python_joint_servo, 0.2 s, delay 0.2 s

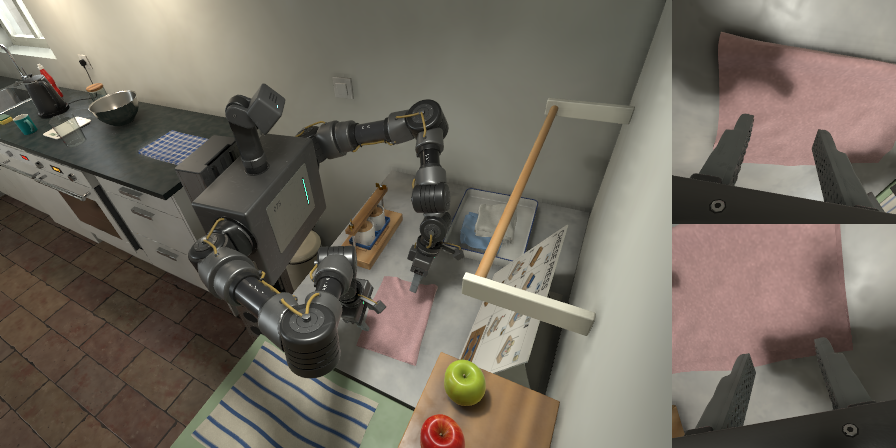R joints 99 27 -103 140 -69 -14 20, 388 -125 78, 15 23 -96, 2 -97 -22, 52. L joints 106 10 -119 98 -49 24 1, 478 35 77, -20 -22 -95, 2 -98 22, 51. Torso joints 671. Base. Camera 710 -715 1026, -40 64 -66, 90 41 -14
right.servo_j([1.728, 0.472, -1.797, 2.436, -1.204, -0.248, 0.345])
right.gripper.move(0.052)
left.servo_j([1.857, 0.178, -2.071, 1.710, -0.860, 0.427, 0.017])
left.gripper.move(0.051)
torso.move(0.671)
base.move(0.000, 0.000, 0.000)

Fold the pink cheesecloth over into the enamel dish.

right.servo_j([1.838, 0.095, -1.958, 2.356, -1.192, -0.264, 0.633])
left.servo_j([1.831, -0.115, -2.166, 1.329, -0.948, 0.673, -0.058])
